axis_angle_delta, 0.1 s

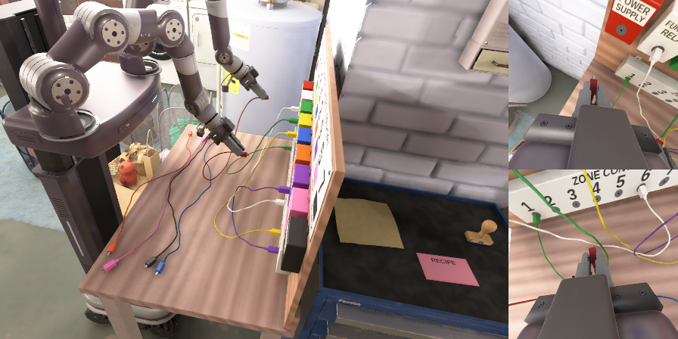R 419 139 131, 71 -4 -71, -5 -100 1, 13. L 454 393 240, 67 24 -70, 35 -94 0, 13. Base. Camera 566 -735 769, -8 77 -63, 98 17 8

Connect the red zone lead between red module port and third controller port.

right position: 4.6 1.7 -1.3; rotation: 0.21 0.07 0.98 2.0; gripper: 0.0
left position: 1.8 0.5 1.5; rotation: -0.01 0.01 -1.00 8.5; gripper: 0.0
base: 0.0 0.0 0.0
